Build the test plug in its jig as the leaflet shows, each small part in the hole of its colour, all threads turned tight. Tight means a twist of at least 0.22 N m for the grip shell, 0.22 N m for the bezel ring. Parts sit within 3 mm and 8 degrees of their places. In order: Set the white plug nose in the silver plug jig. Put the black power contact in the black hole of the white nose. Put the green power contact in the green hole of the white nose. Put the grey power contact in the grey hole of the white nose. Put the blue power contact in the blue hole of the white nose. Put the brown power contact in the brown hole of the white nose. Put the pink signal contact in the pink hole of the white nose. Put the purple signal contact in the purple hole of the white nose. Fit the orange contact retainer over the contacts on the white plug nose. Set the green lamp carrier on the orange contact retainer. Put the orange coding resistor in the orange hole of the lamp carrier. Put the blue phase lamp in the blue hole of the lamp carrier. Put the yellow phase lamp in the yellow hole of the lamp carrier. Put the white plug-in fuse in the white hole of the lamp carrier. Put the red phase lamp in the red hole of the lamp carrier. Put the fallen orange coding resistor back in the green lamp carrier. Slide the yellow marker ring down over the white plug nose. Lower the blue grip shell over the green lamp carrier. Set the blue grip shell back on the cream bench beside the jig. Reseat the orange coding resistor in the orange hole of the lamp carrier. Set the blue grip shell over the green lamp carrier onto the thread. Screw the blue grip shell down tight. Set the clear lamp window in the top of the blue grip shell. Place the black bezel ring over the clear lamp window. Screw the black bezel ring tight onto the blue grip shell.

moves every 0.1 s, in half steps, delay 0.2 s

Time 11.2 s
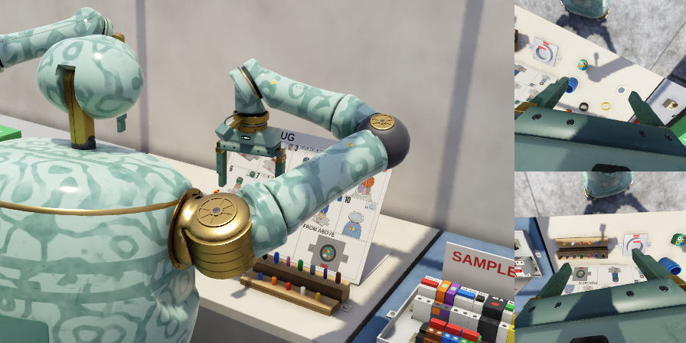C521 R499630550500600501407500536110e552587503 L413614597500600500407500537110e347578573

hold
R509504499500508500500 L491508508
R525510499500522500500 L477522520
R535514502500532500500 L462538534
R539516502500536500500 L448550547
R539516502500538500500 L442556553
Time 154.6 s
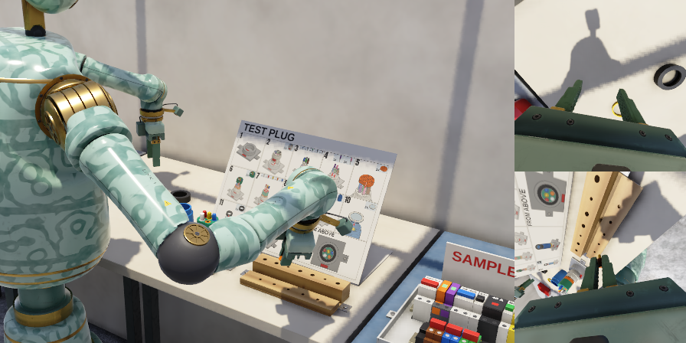C521 R517664539480588542506544410008e478618463 L426672697500600500537500407064e357595689

R497494518489514530500
R495494515488514532500
R497494516487514529500
R497494516487516529500
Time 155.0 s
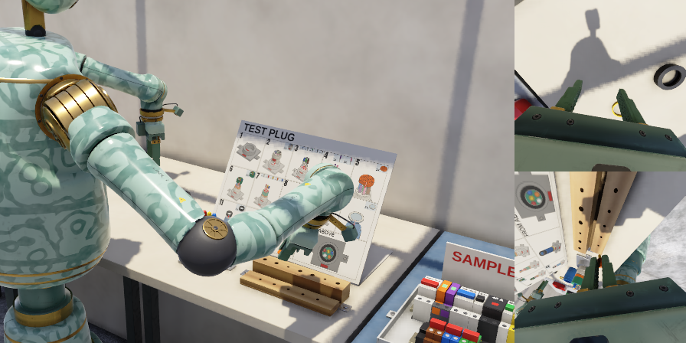C521 R516663543463585538486535407008e484619471 L426672697500600500537500407064e357595689

R497494518487514529500
R497496518484514531500
R497500516482512530500
R497504516483512528500
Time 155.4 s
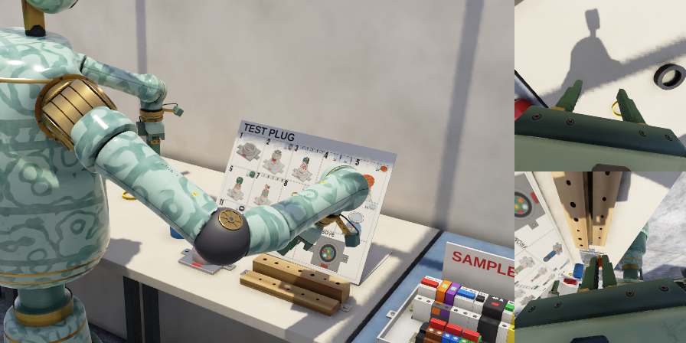C521 R515662546448578534468519407008e489619480 L426672697500600500537500407064e357595689

R498516514487510523500
R499528510488508519500
R498534506493504510500
R499540502
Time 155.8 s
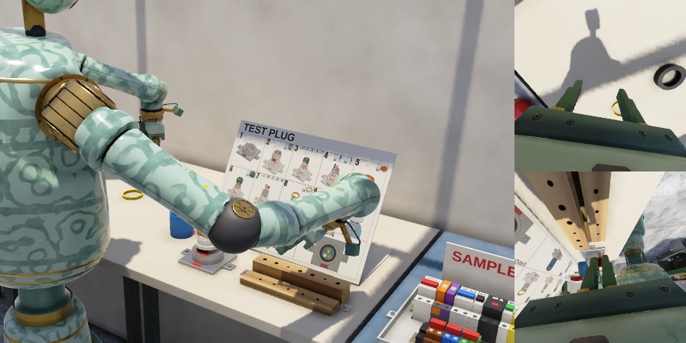C521 R515666549436571529459501409008e493619489 L426672697500600500537500407064e357595689

R500544500
R500542500
R500536500e491518514
R500528500
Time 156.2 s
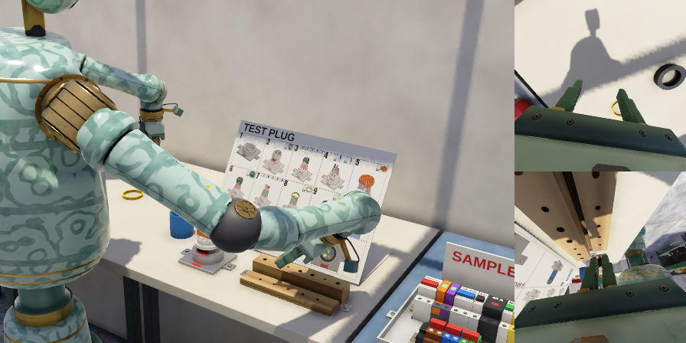C521 R515675550435570529459500409008e492622493 L426672697500600500537500407064e357595689

R500516500
hold
R498500499
hold
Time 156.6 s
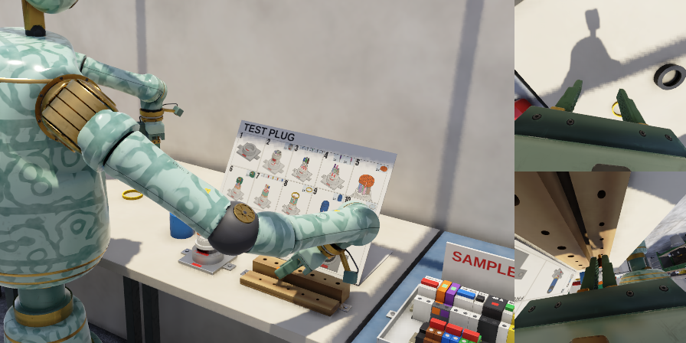C521 R515679550435571529459500409008e491624495 L426672697500600500537500407064e357595689

hold
hold
R497502497
R491508495
R489510496
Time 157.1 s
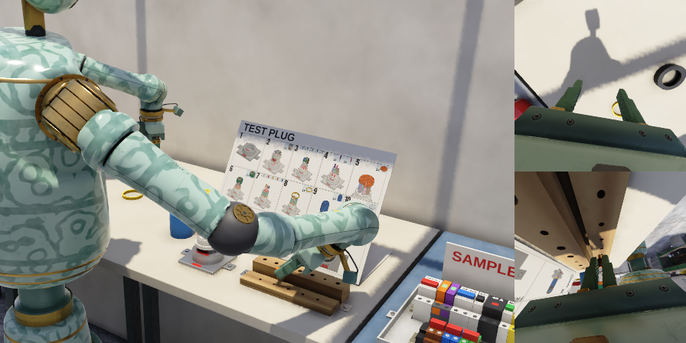C521 R514679549435571529459500409008e491624495 L426672697500600500537500407064e357595689

R490508497
R494504498
hold
hold
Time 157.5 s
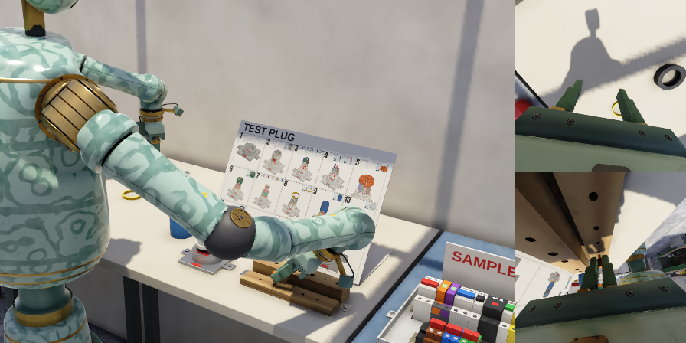C521 R512681549435571529459500409008e490625493 L426672697500600500537500407064e357595689

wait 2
R500504500
R500508500499500498500
R500506500
R501504498
R501506498
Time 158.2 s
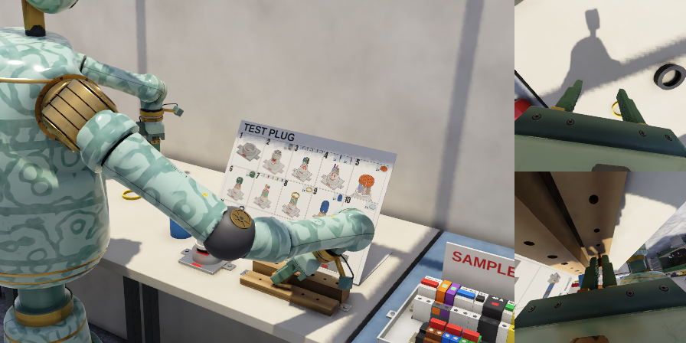C521 R513682549436572528459500409008e490626493 L426672697500600500537500407064e357595689

R500506500
hold
hold
hold
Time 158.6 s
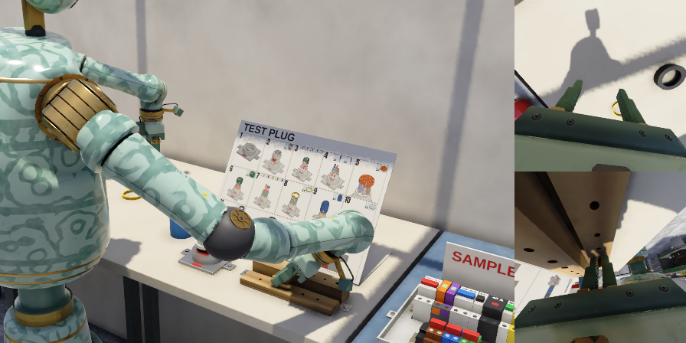C521 R513684549436571528459500409008e490626494 L426672697500600500537500407064e357595689

hold
hold
hold
R498500499500500500513
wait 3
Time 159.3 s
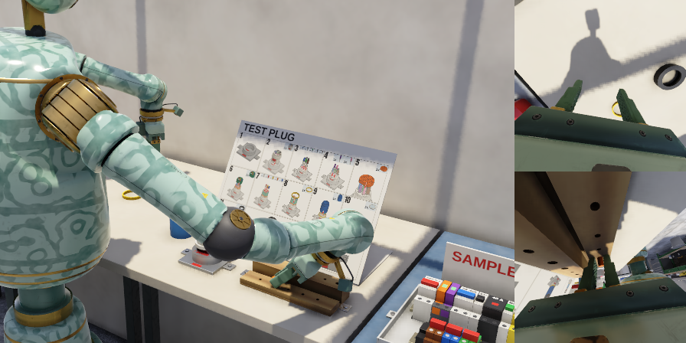C521 R513684549436572528459500409021e490626494 L426672697500600500537500407064e357595689

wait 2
R500494500
R500472500
R499450498
R499444498
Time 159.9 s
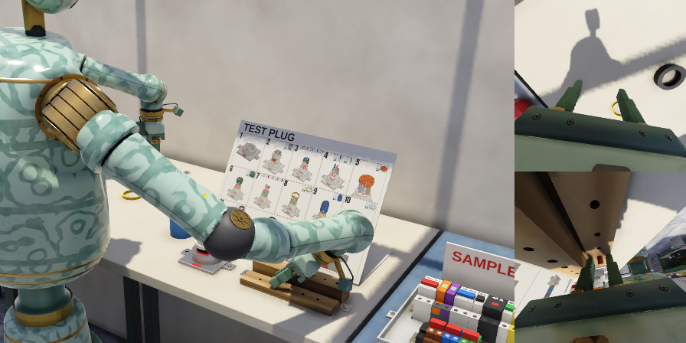C521 R513681549436572528459500409021e490625493 L426672697500600500537500407064e357595689

R498450499
R498470499
hold
R500498500
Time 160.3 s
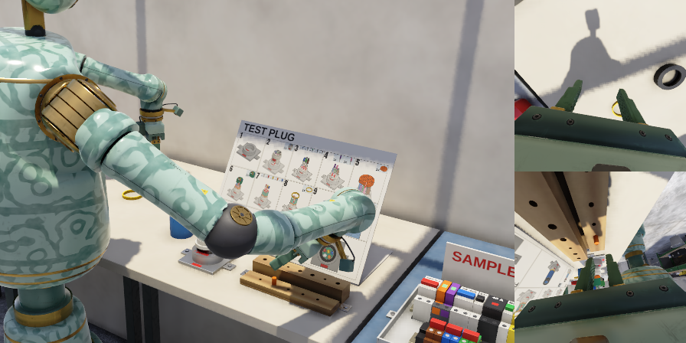C521 R513671549437572529459500409021e491622489 L426672697500600500537500407064e357595689

hold
R498500499502498499500
R498500499507490492500
R500498500512480483500
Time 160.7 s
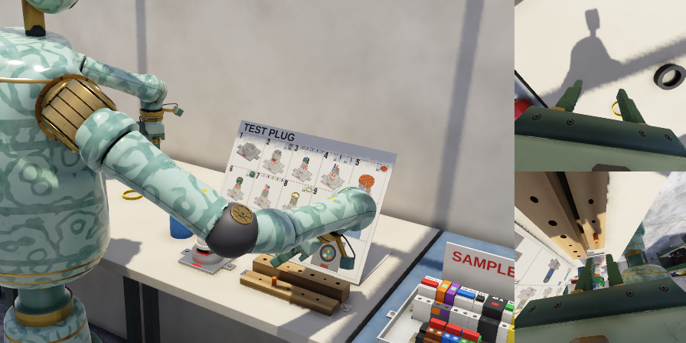C521 R513671549436572529459501409021e491622489 L426672697500600500537500407064e357595689

R501498498515476479500
R501498498515474477500
R498498499515472477500
R498498499515472479500
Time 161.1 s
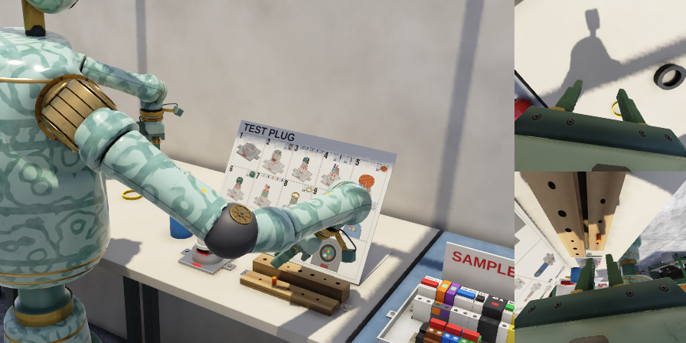C521 R513671549443578526477515404021e491621487 L426672697500600500537500407064e357595689

R500498500513472479500
R500498500513472479500
R501498498513470479500e496500493
R501498498510470480500
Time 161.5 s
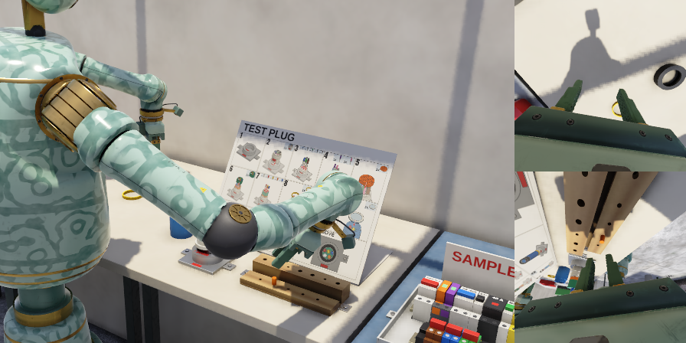C521 R513671549450584522502527404021e491619484 L426672697500600500537500407064e357595689

R500498500510470480500
R501498498510470480500
R499498498510470482500
R500498500508468481500
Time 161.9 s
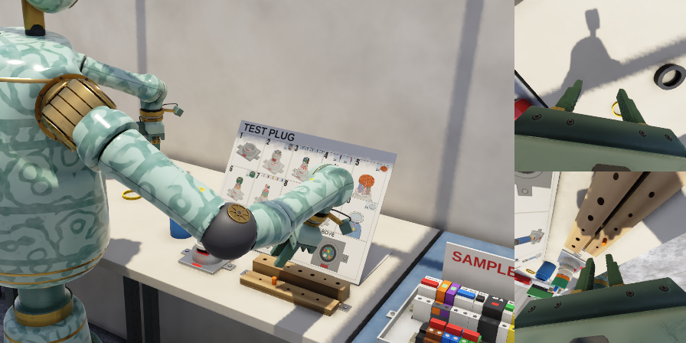C521 R513670549459589519529532410021e490619482 L426672697500600500537500407064e357595689

R500496500508468481500
R501496498505468483500
R501498498505468483500
R501498498505468483500
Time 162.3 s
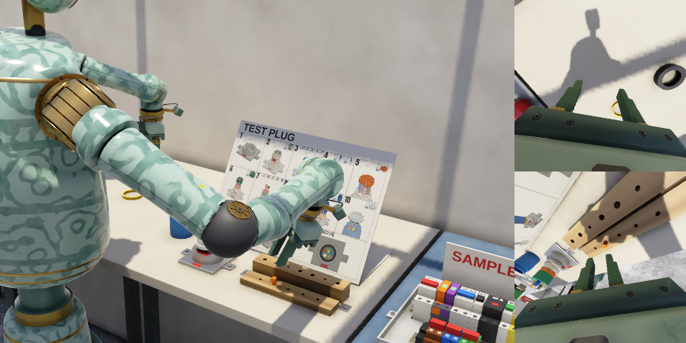C521 R513670549467593514555531422021e491616481 L426672697500600500537500407064e357595689

R501496498505466483500
R500496500503466484500
R500498500503466484500
R501498498503466484500
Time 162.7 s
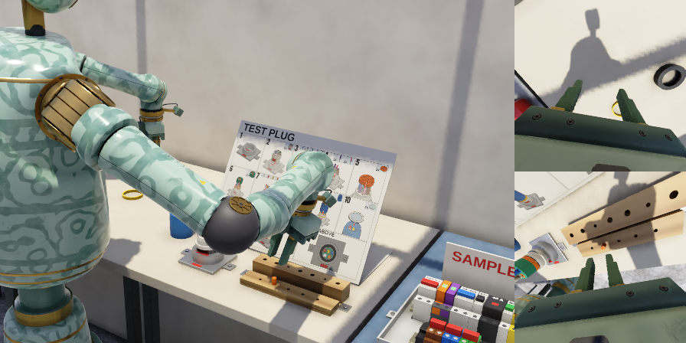C521 R513669548477597510577525441021e491614479 L426672697500600500537500407064e357595689

R501496498501466484500
R501496498498466485500
R500498500498466487500
R500498500500466487500
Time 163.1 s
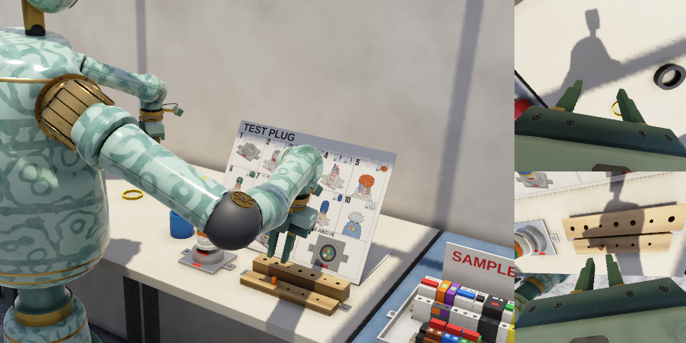C521 R514669548486599506592515464021e492612479 L426672697500600500537500407064e357595689

R501502498498466487500
R501506498498466487500
R500518500497468489500
R500528500497474491500
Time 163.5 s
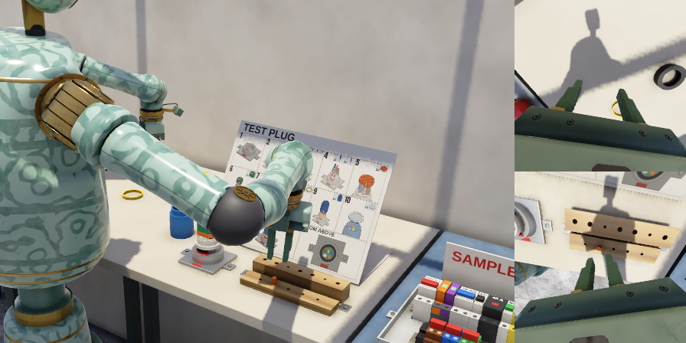C521 R514669548495600502599505489021e493610479 L426672697500600500537500407064e357595689

R500530500498486493500
R499526498
R499516498
R500504500
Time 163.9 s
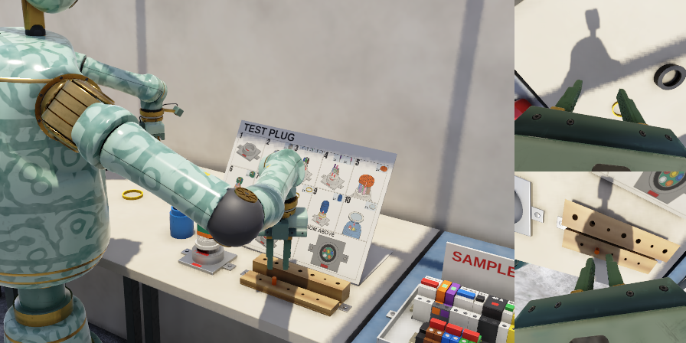C521 R514676548500600500600500502021e493612480 L426672697500600500537500407064e357595689

hold
hold
hold
R494518498e494516500
R490536497
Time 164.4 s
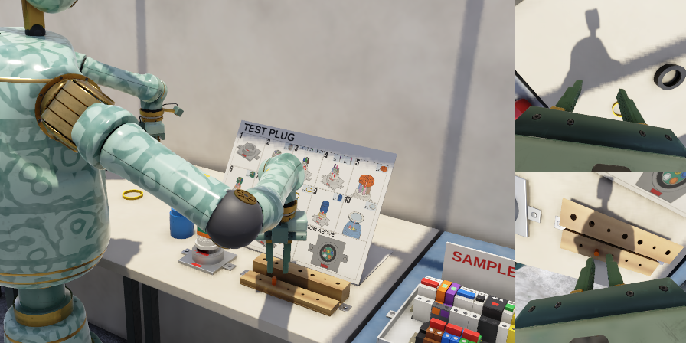C521 R514676548500600500600500502021e492612480 L426672697500600500537500407064e357595689

R492538498
R498530499
R498518499
hold
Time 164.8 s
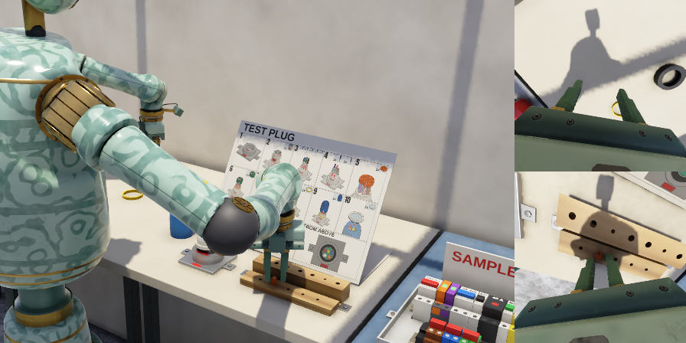C521 R513683548500600500600500502021e491616480 L426672697500600500537500407064e357595689

hold
hold
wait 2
R499500498501500498486
hold
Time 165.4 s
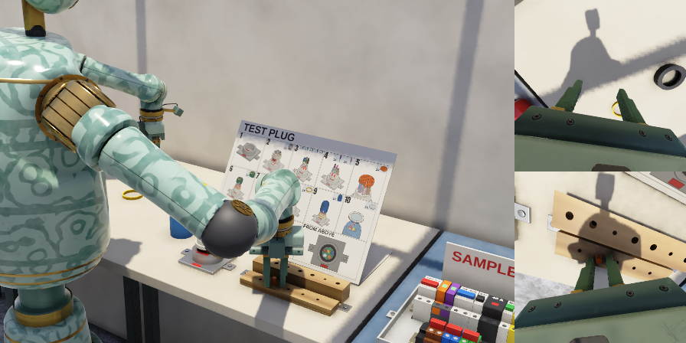C521 R513685548500600500600500502021e490617480 L426672697500600500537500407064e357595689

hold
R498498499
R498496499
R498486499
R500472500
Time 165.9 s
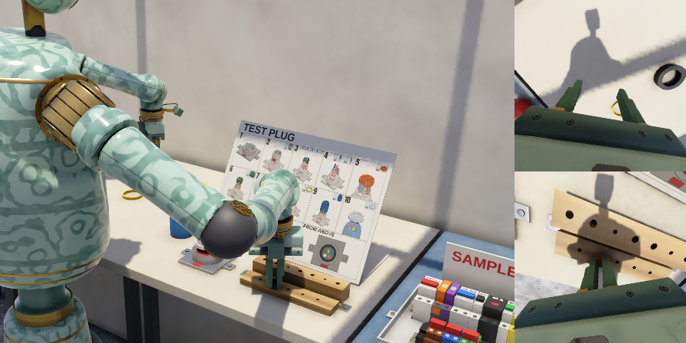C521 R512685547501600500600499502009e490617479 L426672697500600500537500407064e357595689

R501460498
R496454501
R484448512
R470444522
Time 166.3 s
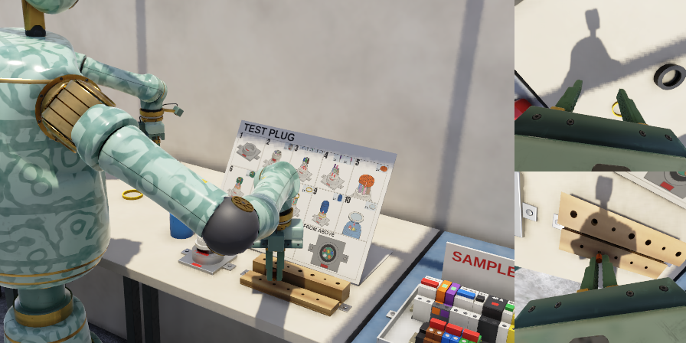C521 R512678547501600500600499502009e492613478 L426672697500600500537500407064e357595689

R451448537
R437454548
R431454554
R429454554e523488553
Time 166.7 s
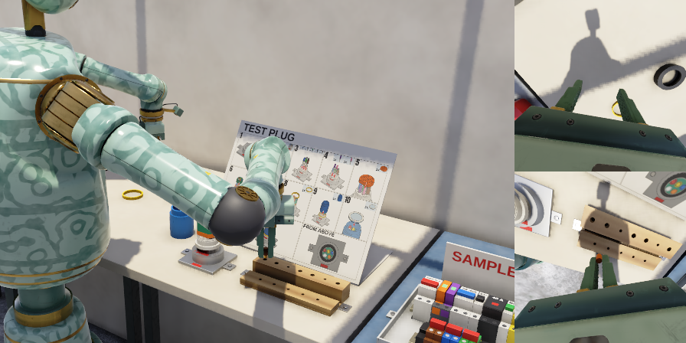C521 R504666554501600501600499501009e495611483 L426672697500600500537500407064e357595689

R429456554e527476561
R430458552e524478566
R432462552502498501500e521480569
R437472548e515484567
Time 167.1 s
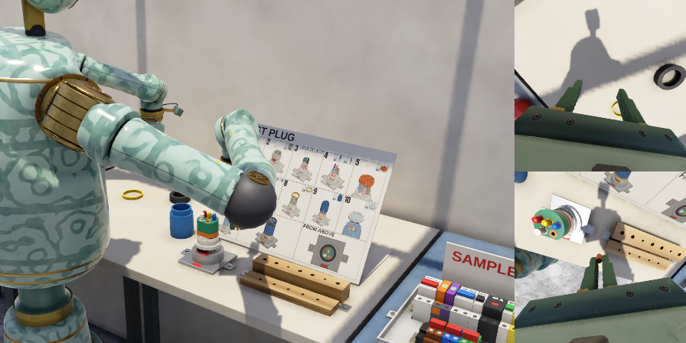C521 R488656566501600501600499501009e500607497 L426672697500600500537500407064e357595689

R456494535e508494550
R475516520e500504527
R489528507e497508510
R496528501
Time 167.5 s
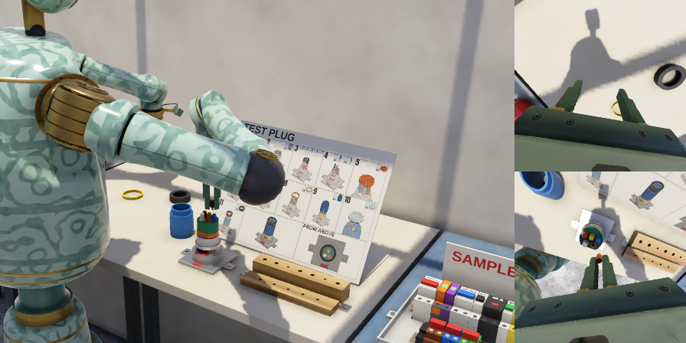C521 R477653575501600501600498502009e502605508 L426673697500600500537500407064e357595689

R498516499
R500506500
hold
hold
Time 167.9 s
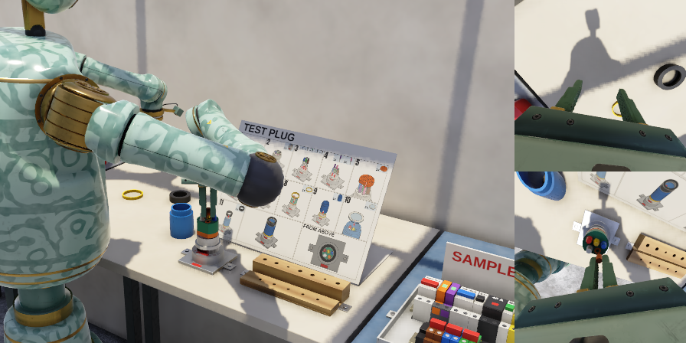C521 R476658576501600502600499502009e501607508 L426672697500600500537500407064e357595689

hold
R497500503499496502500
R494504505498494501500
R497506503
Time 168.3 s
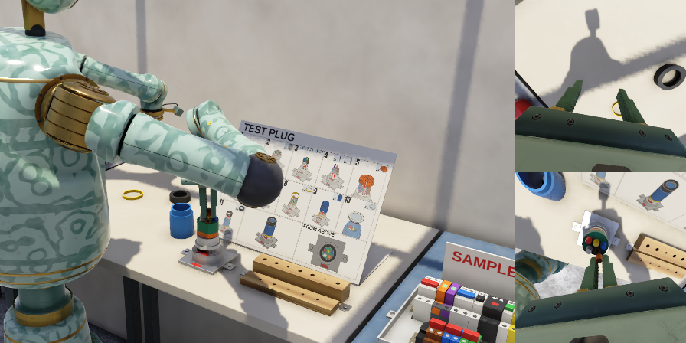C521 R476658576500600501600500503009e501607508 L426672697500600500537500407064e357595689

R499504502
R500502500
hold
hold
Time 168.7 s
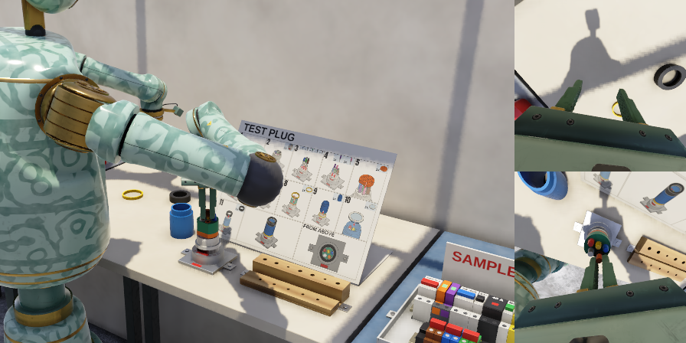C521 R475659577500600500600499505009e501607509 L426672697500600500537500407064e357595689

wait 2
R499504498
R499508498
R499508498
R500508500
hold
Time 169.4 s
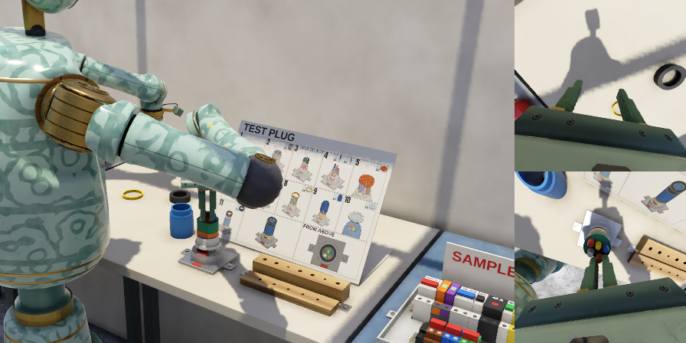C521 R475660576500600500600500505009e501608509 L426672697500600500537500407064e357595689

hold
hold
R498504499
R498508499
hold
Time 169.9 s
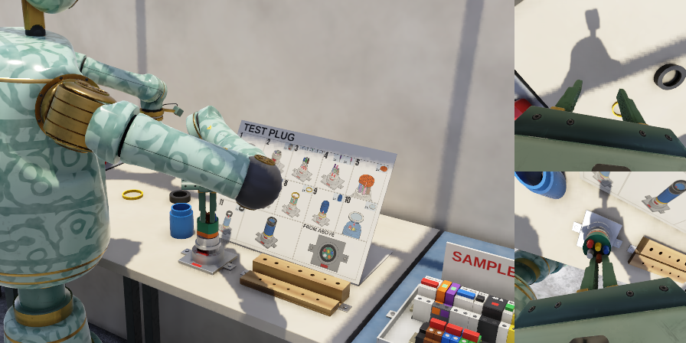C521 R475661577501600500600499505009e501609509 L426672697500600500537500407064e357595689

hold
hold
R501500498
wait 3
R500500500500500500508
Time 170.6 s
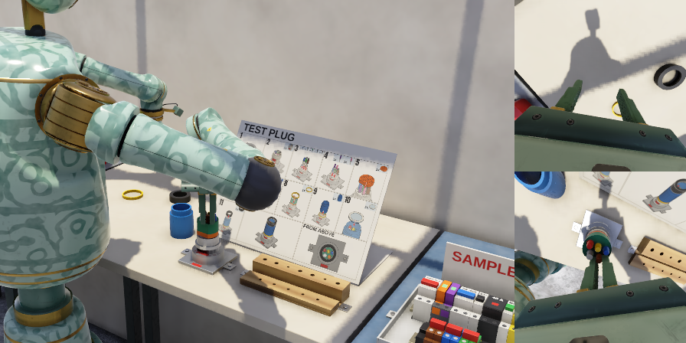C521 R475662576501600501600499505009e501609509 L426672697500600500537500407064e357595689

hold
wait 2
R499498498
R499494496
R499490496
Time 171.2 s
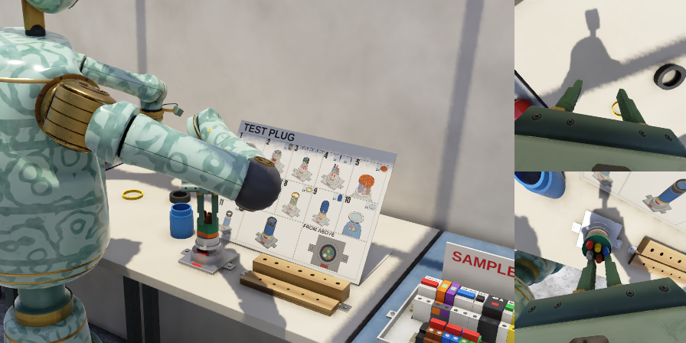C521 R475662577500600501600500505017e501609508 L426672697500600500537500407064e357595689

R499490496
R499480496
R499462498
R500462500
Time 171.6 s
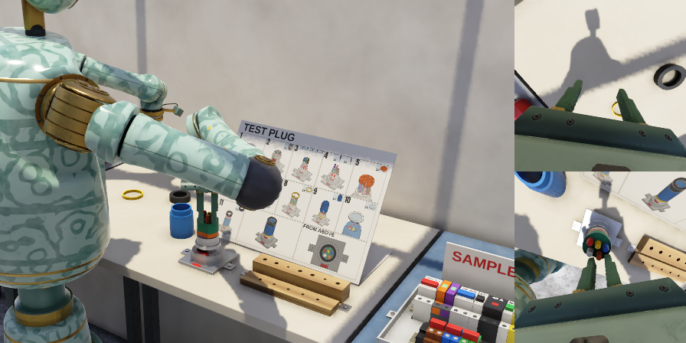C521 R475660576500600500600500505017e501607508 L426672697500600500537500407064e357595689

R500482500
hold
hold
hold
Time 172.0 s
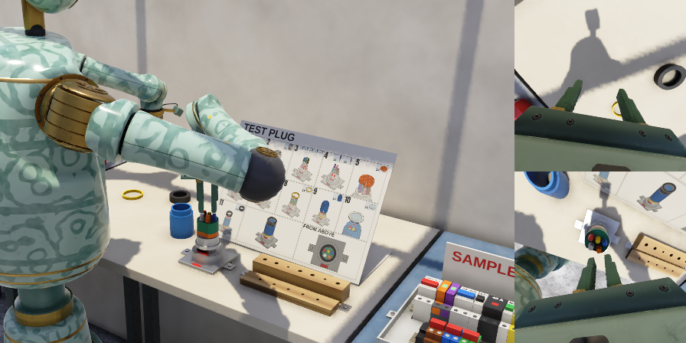C521 R475654576500600501600500505017e502605508 L426672697500600500537500407064e357595689

hold
R520498483 L489500476500500500521
R546498466 L477502447500498500500
R566496449 L467504425500496500500
R579496441 L460506410500496500500
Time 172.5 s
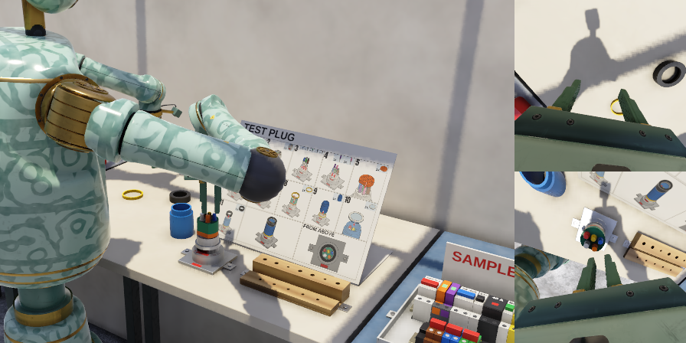C521 R480654572500600500600500505017e502603503 L424673692500600500537500407085e354594689

R584496438 L460508410501496498500
R584496438 L464512418
R584496438 L474526442
R580496443 L487538469499498502500
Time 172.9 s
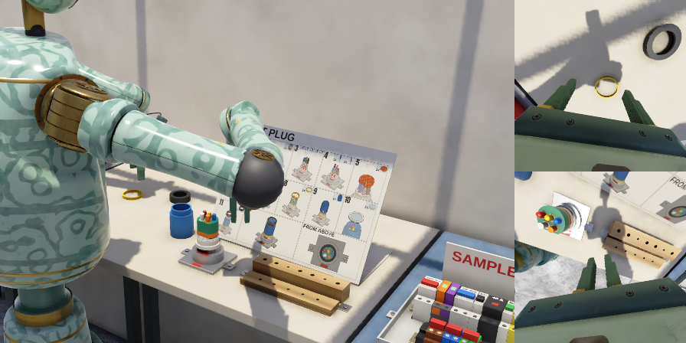C521 R499654559500600501600500505017e500598486 L415675672501600500539500408085e348595688

R564496455 L493536488
R543498469 L499528498
R520500483 L500516500
L498504501
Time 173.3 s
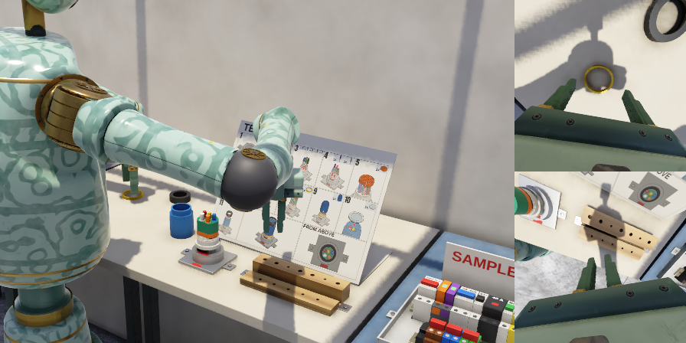C521 R513653548500600500600500505017e497594477 L414682668500600500540500409085e350598688

hold
R500498500499500502500
R500498500
hold
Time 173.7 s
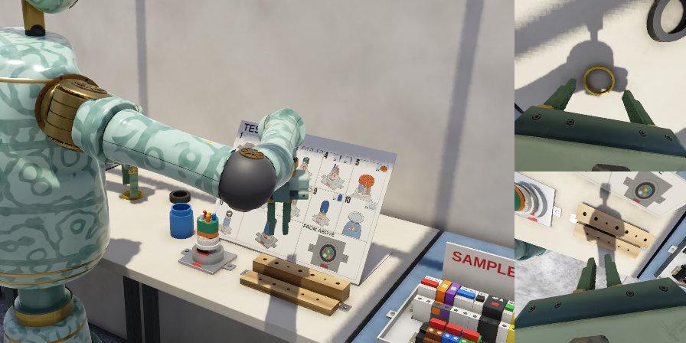C521 R514653548500600500600500505017e497594477 L413683668500600500540500409085e350598687

hold
L505514506
L507528511
L505524506
L501514502
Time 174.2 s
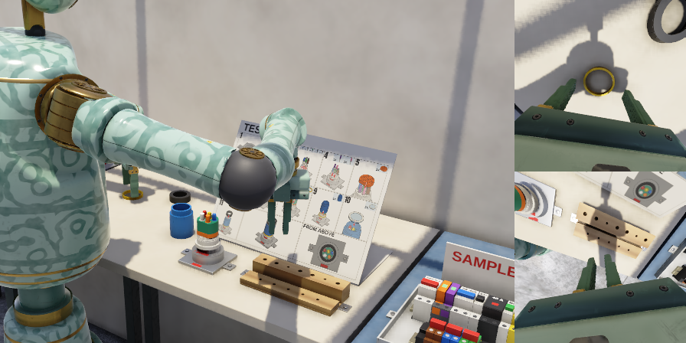C521 R514653548500600500600500505017e497594477 L414685669500600500540500409085e351600687

L500506500
hold
hold
L500500500498500499467
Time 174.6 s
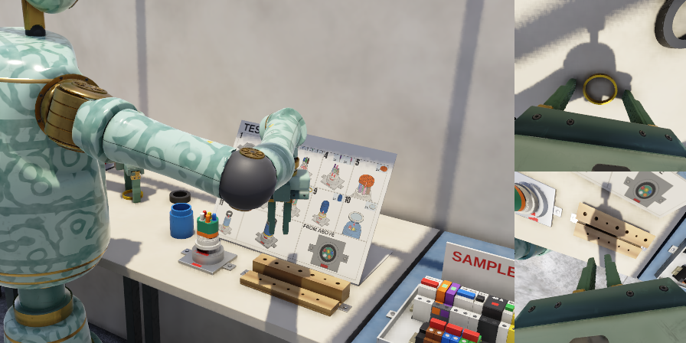C521 R514653548500600500600500505017e497594477 L414688670500600500540500409085e352601687

hold
hold
hold
hold
